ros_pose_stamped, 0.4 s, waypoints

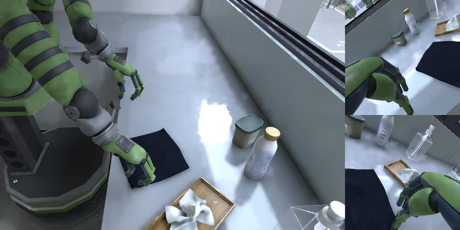R 554 -616 54, 3 0 -100, 87 -50 3, 32, tips 15 18 147, 23 64 144, 6 64 144. L 516 -309 115, 4 0 -100, -98 19 -4, 31, tips 15 -18 147, 23 -63 143, 6 -64 143. Camera 596 -985 587, 11 76 -64, 99 -9 6
right_pose: {position: {x: 0.5537, y: -0.6162, z: 0.0539}, orientation: {x: 0.865, y: 0.501, z: 0.014, w: 0.009}}
right_gripper: {position: 0.0316}
right_thumb: {thumb_x: 0.0149, thumb_y: 0.0176, thumb_z: 0.1467}
right_index: {index_x: 0.0231, index_y: 0.0641, index_z: 0.1437}
right_middle: {middle_x: 0.0063, middle_y: 0.0642, middle_z: 0.1438}
left_pose: {position: {x: 0.5157, y: -0.3087, z: 0.1148}, orientation: {x: -0.635, y: 0.772, z: -0.013, w: 0.014}}
left_gripper: {position: 0.0310}
left_thumb: {thumb_x: 0.0150, thumb_y: -0.0177, thumb_z: 0.1467}
left_index: {index_x: 0.0230, index_y: -0.0634, index_z: 0.1433}
left_middle: {middle_x: 0.0064, middle_y: -0.0641, middle_z: 0.1435}

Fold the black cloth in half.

right_pose: {position: {x: 0.5450, y: -0.6040, z: 0.0564}, orientation: {x: 0.723, y: 0.690, z: 0.022, w: 0.016}}
right_gripper: {position: 0.0312}
right_thumb: {thumb_x: 0.0148, thumb_y: 0.0169, thumb_z: 0.1466}
right_index: {index_x: 0.0231, index_y: 0.0641, index_z: 0.1438}
left_pose: {position: {x: 0.4941, y: -0.4258, z: 0.0694}, orientation: {x: -0.603, y: 0.798, z: -0.023, w: 0.017}}
left_gripper: {position: 0.0312}
left_thumb: {thumb_x: 0.0154, thumb_y: -0.0178, thumb_z: 0.1466}
left_index: {index_x: 0.0231, index_y: -0.0636, index_z: 0.1434}
left_middle: {middle_x: 0.0064, middle_y: -0.0643, middle_z: 0.1435}
